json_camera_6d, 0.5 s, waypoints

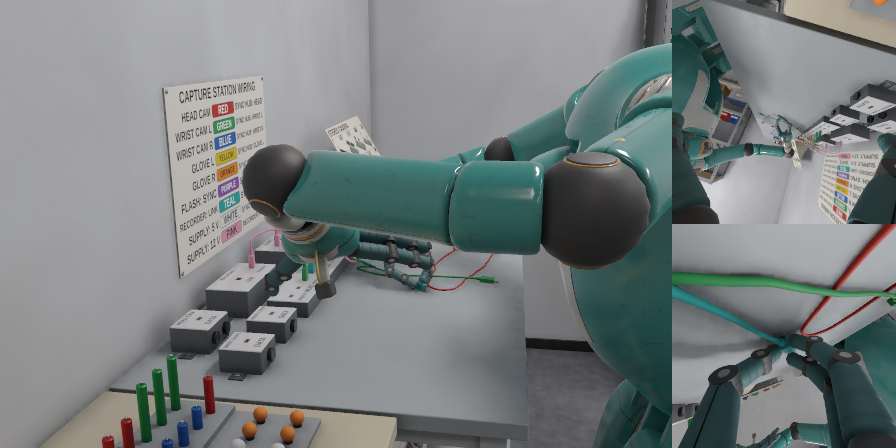R 164 114 1434, 34 79 -51, 93 -36 6, 5, tips 0 -11 146, 12 13 147, -12 10 147. L 17 68 905, 33 48 82, -94 24 24, 126, tips 0 101 126, 12 -102 129, -12 -102 128. Base. Camera 1275, -3 -97 -24
{"right": {"position": [0.164, 0.114, 1.434], "rotation": [0.139, 0.493, 0.859, 0.931, -0.361, 0.057], "gripper": 0.005, "thumb": [0.000, -0.011, 0.146], "index": [0.012, 0.013, 0.147], "middle": [-0.012, 0.010, 0.147]}, "left": {"position": [0.017, 0.068, 0.905], "rotation": [0.080, 0.846, -0.527, -0.942, 0.237, 0.238], "gripper": 0.126, "thumb": [0.000, 0.101, 0.126], "index": [0.012, -0.102, 0.129], "middle": [-0.012, -0.102, 0.128]}, "base": [0.000, 0.000, 0.000]}

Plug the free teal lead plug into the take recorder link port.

{"right": {"position": [0.166, 0.118, 1.435], "rotation": [0.139, 0.486, 0.863, 0.931, -0.362, 0.054], "gripper": 0.000, "thumb": [0.000, 0.020, 0.126], "index": [0.012, -0.013, 0.134], "middle": [-0.012, -0.013, 0.136]}, "left": {"position": [0.017, 0.067, 0.905], "rotation": [0.079, 0.846, -0.527, -0.942, 0.236, 0.237], "gripper": 0.126, "thumb": [0.000, 0.103, 0.125], "index": [0.012, -0.102, 0.129], "middle": [-0.012, -0.102, 0.128]}, "base": [0.000, 0.001, 0.000]}
